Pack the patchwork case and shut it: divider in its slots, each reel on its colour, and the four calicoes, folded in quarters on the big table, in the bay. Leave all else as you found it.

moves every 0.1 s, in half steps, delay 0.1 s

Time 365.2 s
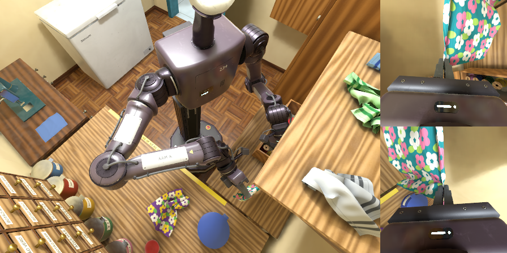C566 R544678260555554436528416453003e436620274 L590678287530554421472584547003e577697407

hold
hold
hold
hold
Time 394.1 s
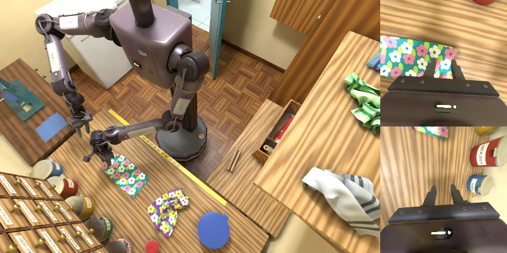C566 R337726344484586451452450428036e328631443 L368743308482593469417503555037e466690347

L486540513504498495500
L496530507
L501518502e491492493
L503510503e494494490
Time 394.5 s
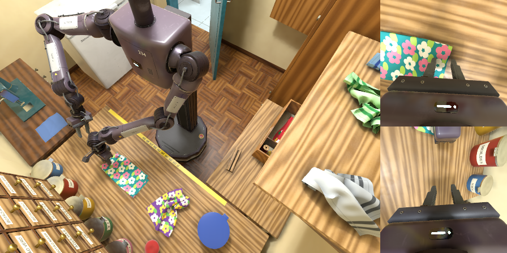C566 R337726344484586451452450428036e328631443 L364752311488595471416506553037e459687349

L504506501
hold
hold
hold
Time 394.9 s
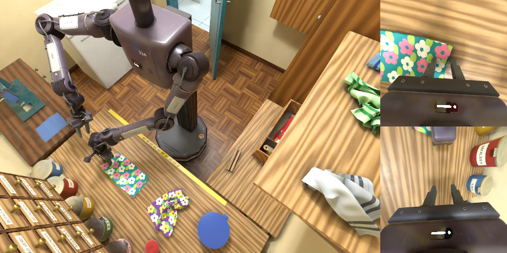C566 R337726344484586451452450428036e328631443 L364754311488595471416505554037e459686348

hold
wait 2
L504502501
L502504501
L502504501
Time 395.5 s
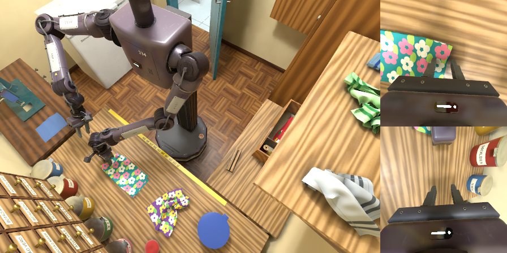C566 R337726344484586451452450428036e328631443 L364755311488595471416505554037e459686348

L502504501
hold
hold
L504504499500500500491
L507504498
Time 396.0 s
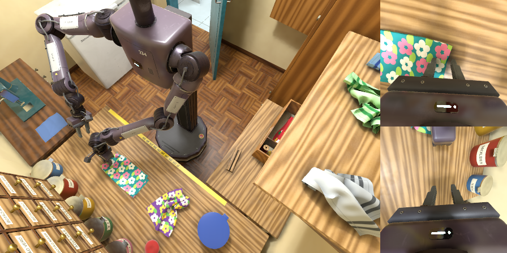C566 R337726344484586451452450428036e328631443 L364755311487595471416505554037e458686348

L509504496500500500482
L512504493
L515504492500500500473
L514504494
